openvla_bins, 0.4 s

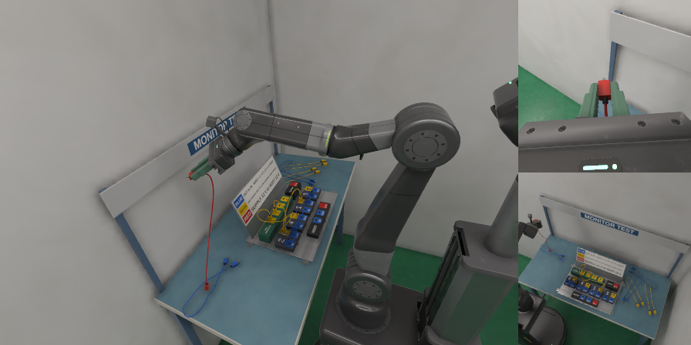R -185 2 712, -79 56 26, -15 -59 80, 17. Base. Camera 920, -13 -84 -52

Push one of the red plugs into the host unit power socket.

126 108 115 148 117 121 0 128 128 128
